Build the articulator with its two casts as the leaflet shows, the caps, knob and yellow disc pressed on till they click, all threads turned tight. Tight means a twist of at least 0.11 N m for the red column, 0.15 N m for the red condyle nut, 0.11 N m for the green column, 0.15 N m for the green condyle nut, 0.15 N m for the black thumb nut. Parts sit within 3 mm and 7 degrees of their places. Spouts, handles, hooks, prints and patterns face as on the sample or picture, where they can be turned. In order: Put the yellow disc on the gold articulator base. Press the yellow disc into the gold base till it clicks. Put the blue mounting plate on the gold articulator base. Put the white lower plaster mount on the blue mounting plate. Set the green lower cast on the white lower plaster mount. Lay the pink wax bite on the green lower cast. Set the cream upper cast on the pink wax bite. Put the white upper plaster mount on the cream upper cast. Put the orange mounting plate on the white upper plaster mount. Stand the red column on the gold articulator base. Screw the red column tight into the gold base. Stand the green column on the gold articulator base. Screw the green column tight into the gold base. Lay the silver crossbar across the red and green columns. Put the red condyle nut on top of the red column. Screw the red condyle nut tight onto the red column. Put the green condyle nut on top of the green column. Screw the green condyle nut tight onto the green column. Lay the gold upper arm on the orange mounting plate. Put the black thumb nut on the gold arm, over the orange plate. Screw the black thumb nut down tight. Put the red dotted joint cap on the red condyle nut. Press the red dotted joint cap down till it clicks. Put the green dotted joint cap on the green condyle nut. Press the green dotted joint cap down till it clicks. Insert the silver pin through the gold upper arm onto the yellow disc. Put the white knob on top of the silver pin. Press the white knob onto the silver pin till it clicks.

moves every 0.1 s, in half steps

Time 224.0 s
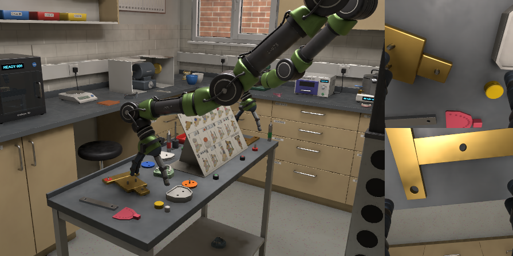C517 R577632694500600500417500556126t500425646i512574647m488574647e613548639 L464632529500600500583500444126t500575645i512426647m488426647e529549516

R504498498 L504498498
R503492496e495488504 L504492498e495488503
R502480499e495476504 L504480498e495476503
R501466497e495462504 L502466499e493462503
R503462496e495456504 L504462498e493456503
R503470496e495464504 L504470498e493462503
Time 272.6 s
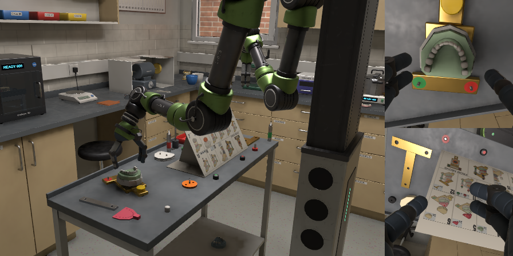C517 R563565646500600500483500401049t500466646i512532647m488532647e585566569 L444623539503600501420503440079t500548645i512452647m488452647e512564482

L531498383504496498500t500487500i500512500m500512500
L539510358t500489500i500512500m500512500
L542520345501496502500t500497500i500503500m500503500
L543530344t500498500i500502500m500502500
L542538347497496504500t500499500i500501500m500501500
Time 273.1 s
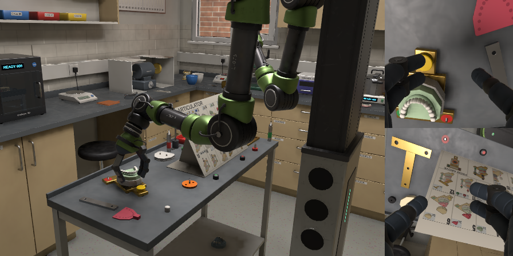C517 R563565645500600500483500401049t500466646i512532647m488532647e585566569 L452625511503600503421504438054t500535645i512465647m488465647e529568463

L540542359t500494499i500505499m500505499
L535542377t500499500i500501500m500501500
L525536408498498501500t500495500i500504500m500504500
L517526439t500500501i500502500m500502500
L509516467t500497500i500503500m500503500
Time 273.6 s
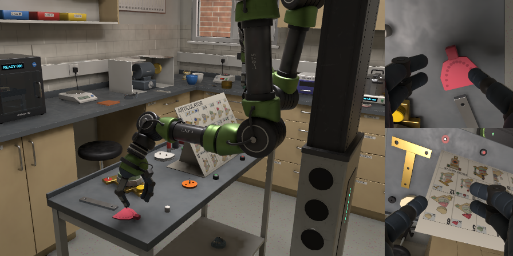C517 R563565645500600500483500401049t500466646i512532647m488532647e585566569 L458633487502600502423503437045t500531645i512469646m488469646e544566453

Lt500501500i500501500m500501500
hold
hold
hold
L504504498499500503500t500496500i500504500m500504500
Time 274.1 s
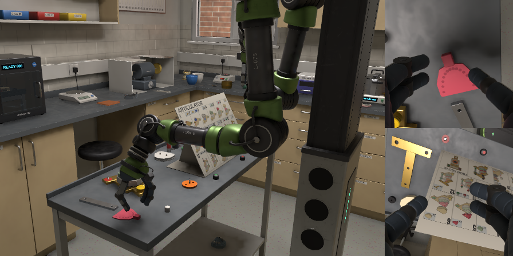C517 R563565645500600500483500401049t500466646i512532647m488532647e585566569 L458634485502600502423503437045t500532645i512470646m488470646e545566453

L502512499i500505500m500505500
L503526501t500495500
L501536502t500495500i500505500m500505500
L502540499498500501500t500495500i500505500m500505500
L502538499t500496500
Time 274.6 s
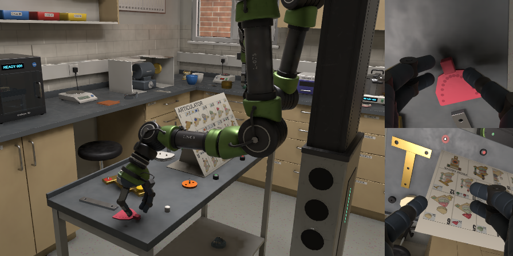C517 R563565645500600500483500401049t500466646i512532647m488532647e585566569 L458641486501600501423501437030t500524645i512477646m488477646e544566453

L501530497t500496500i500505500m500505500
L501520497t500496500i500504500m500504500
L501510497t500496500i500504500m500504500
L502504499t500496500i500504500m500504500
Lt500496500i500504500m500504500
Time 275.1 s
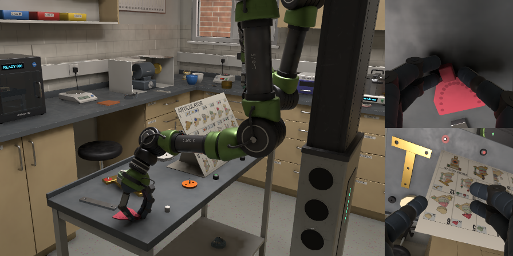C517 R563565645500600500483500401049t500466646i512532647m488532647e585566569 L459644486501600500423501437019t500519645i512483646m488483646e544566453

Lt500496500i500504500m500504500
Lt500496500i500504500m500504500
Lt500496500i500505500m500504500
Lt500496500m500505500
Lt500501500i500505500m500499500
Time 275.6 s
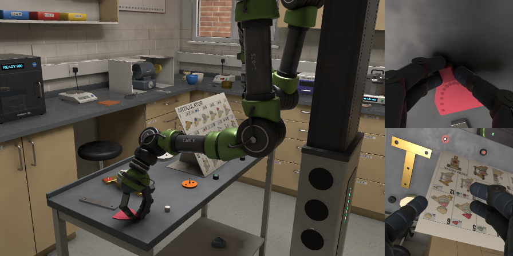C517 R563565645500600500483500401049t500466646i512532647m488532647e585566569 L459644486501600500423501437010t500515646i512488647m488486647e543566453

Li500505500m500499500
Li500505500
Li500506500
Lt500498499i500501499m500502499
Lt500495498i500503498m500505498
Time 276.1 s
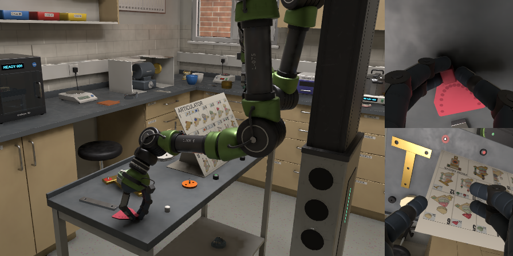C517 R563565645500600500483500401049t500466646i512532647m488532647e585566569 L459644486501600500423501437009t500515645i512493647m488486647e544566453

Lt500495499m500504499
Li500501499
Lt500496499i500501500m500505499
Li500502499m500506498
Lt500495498
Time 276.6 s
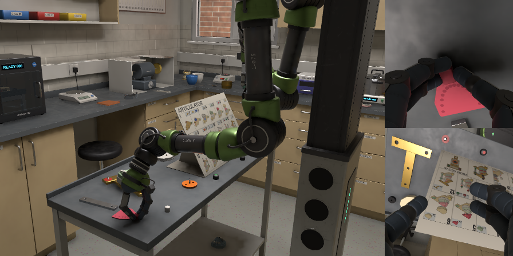C517 R563565645500600500483500401049t500466646i512532647m488532647e585566569 L459644486501600500423501437006t500513645i512494646m488486647e544566453

Li500503499m500507498
hold
Lt500495498
hold
Lt500494498m500507497
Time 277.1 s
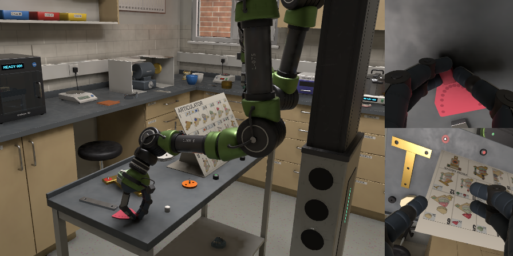C517 R563565645500600500483500401049t500466646i512532647m488532647e585566569 L459644486501600501423501437005t500513645i512495645m488487647e544566453

hold
Lm500508497
hold
hold
L501496497
L501490497t500493497i500503499
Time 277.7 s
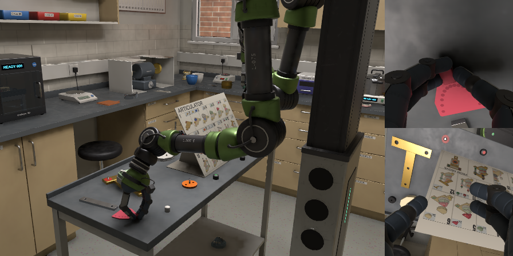C517 R563565645500600500483500401049t500466646i512532647m488532647e585566569 L459644486501600500423501437005t500513645i512495645m488487647e544566453

L501478497
L502464499
L499438498m500509497
L496416495501504502500
L482398486502510504500
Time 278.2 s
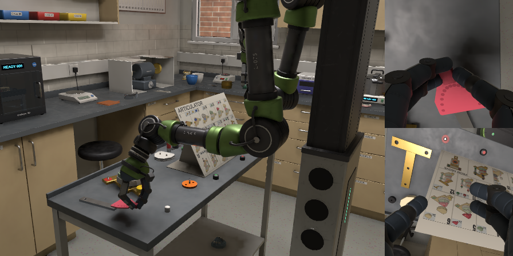C517 R563565645500600500483500401049t500466646i512532647m488532647e585566569 L458633485500600501422501438004t500513644i512496645m488487647e545566453

L471392476505518506500
L462396471506522508500
L461408470507522510500
L468432475504518509500
L478454482503512507500
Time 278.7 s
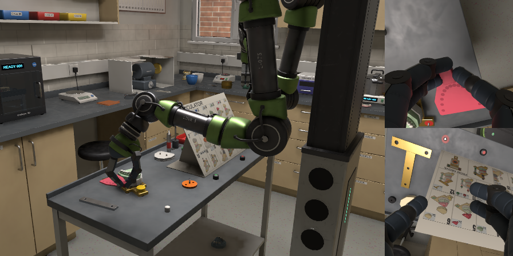C517 R563565645500600500483500401049t500466646i512532647m488532647e585566569 L450613480495600505414498449004t500513644i512496645m488487647e548566454

L489476490
L496488495501504502500
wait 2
L501500497
hold
B501497500
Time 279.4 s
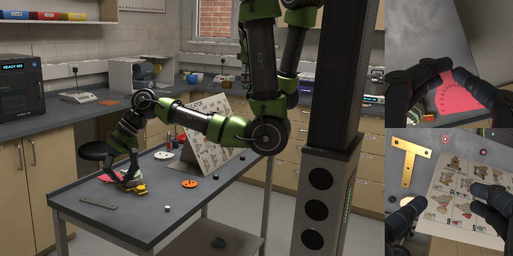C517 R563565645500600500483500401049t500466646i512532647m488532647e585566569 L449611480494600506413497451004t500513644i512496645m488487647e548566455

B505489500
B510478500
Lt500494498i500502499m500510496 B514466500
B518456500
B522449500
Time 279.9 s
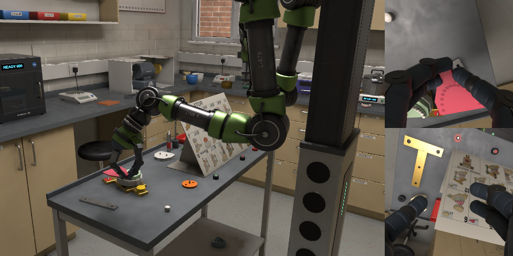C517 R565564656500600501483501401049t500466646i512532647m488532647e588566583 L451612490494600506413498451004t500513645i512496645m488487647e551566469

B524444500
B524442500
B524442500
B523445500
B521450500
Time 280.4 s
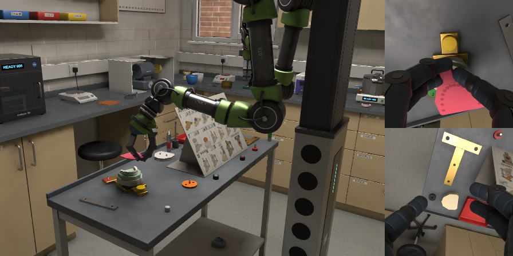C517 R572565694500600500483500401049t500466646i512532647m488532647e594566616 L459611528494600506413497451005t500513645i512496645m488487647e558566502

B518458500
B515467500
B510478500
B504489500
hold
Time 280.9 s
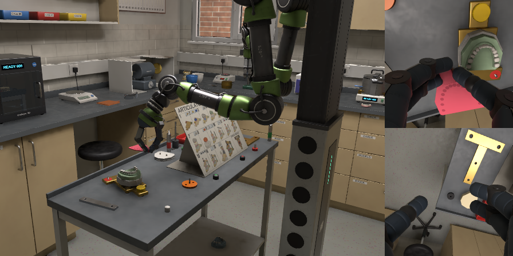C517 R575565711500600499483499401049t500466646i512532647m488532647e598566633 L462611545494600505413497451005t500513645i512496645m488487647e561566520

Li500501500
hold
hold
hold
hold
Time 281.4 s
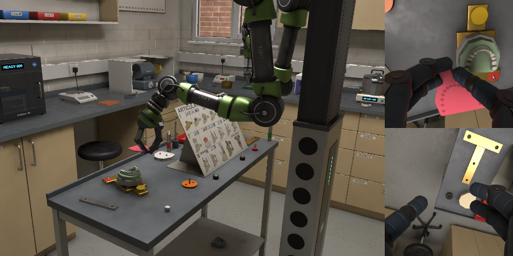C517 R575565709500600500483500401049t500466646i512532647m488532647e598566633 L462611544494600506413498451005t500513645i512495646m488487647e561566519

hold
hold
hold
hold
hold
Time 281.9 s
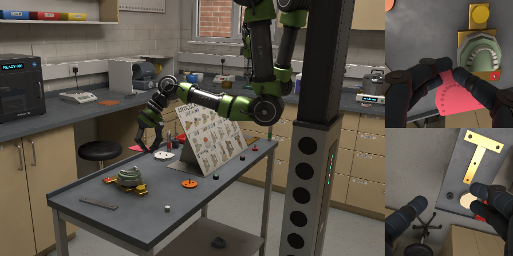C517 R575565710500600500483500401049t500466646i512532647m488532647e598566633 L462611544494600506413497451005t500513645i512495646m488487647e561566519

hold
Rt500495500i500506500m500506500 L489498490499506498500
Rt500486500i500515500m500515500 L474500479496514495500
Rt500479500i500522500m500522500 L454504464494524492500
Rt500480500i500521500m500521500 L440508453491532491500
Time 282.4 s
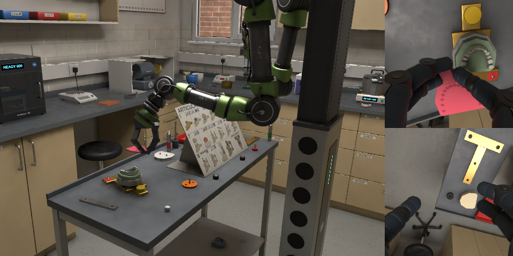C517 R575565710500600500483500401073t500455646i512544647m488544647e598566633 L458612542497600504409499458005t500513645i512495646m488487647e558566522

L446514457491528491500
L460516468495522494500
L481512483
hold
hold
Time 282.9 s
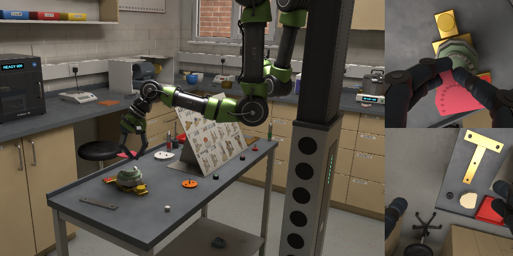C517 R575565710500600500483500401099t500442646i512557647m488557647e598566633 L450614535502600501404502471005t500513645i512495646m488487647e551567525

hold
hold
hold
hold
hold
hold
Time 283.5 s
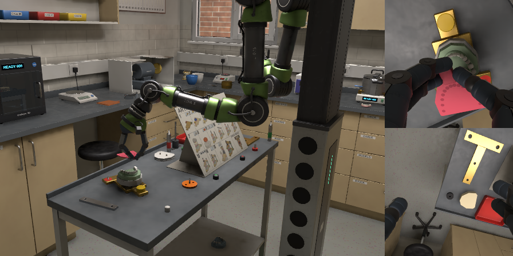C517 R575565710500600500483500401099t500442646i512558647m488558647e598566633 L450614535502600501404502471005t500513645i512495646m488487647e551567525

R501498497
hold
L502500499m500511495
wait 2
L504502494
L507506486501502497500
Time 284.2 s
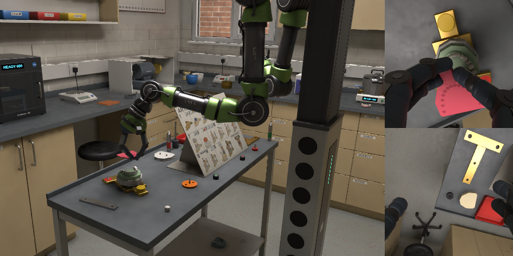C517 R575565710500600500483500401099t500442646i512558647m488558647e598566633 L451615535502600501404502471005t500513645i512496646m488487646e551567525

L509512476
L509516472503504496500
L508518474
L505518482
L504520489
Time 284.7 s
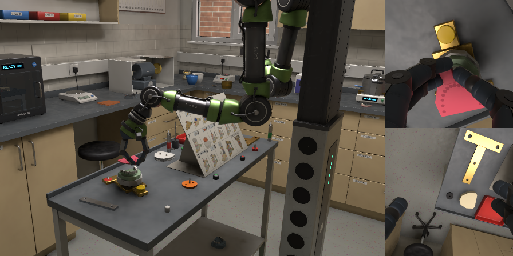C517 R575565710500600500483500401099t500442646i512558647m488558647e598566633 L452618531504600502404504473005t500513645i512496646m488487646e552567525

L503524496
L502528499
L502528499
L501524497
L501522497
